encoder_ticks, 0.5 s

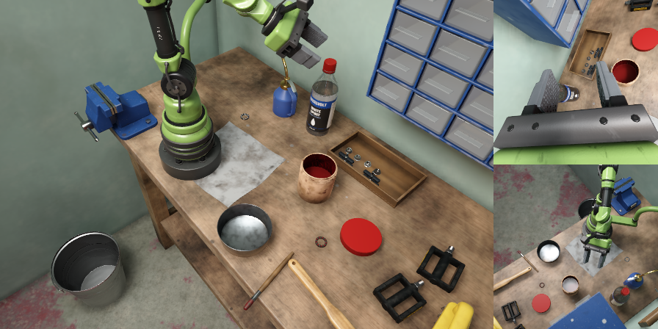R joints -3 -13 128 -44 11 -120, 309 -2 373, 84 -6 -54, -23 -94 -26, 52. Camera 233 -723 795, -6 67 -74, 100 10 0
2011,1902,3508,1550,2173,680,52

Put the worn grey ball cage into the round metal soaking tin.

2307,2135,3566,1529,1806,656,52
